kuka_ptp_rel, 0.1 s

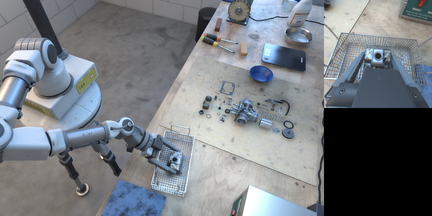R joints 64 79 60 126 -159 41 91, 548 -34 931, 73 15 -67, 20 -98 0, 74. Torso joints 406. Camera 644 -350 1699, -25 54 -80, 91 42 0

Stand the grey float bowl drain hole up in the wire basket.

PTP_REL {A1 0.30, A2 0.56, A3 0.27, A4 -0.06, A5 0.20, A6 0.16, A7 -0.78}
GRIP(64.1)
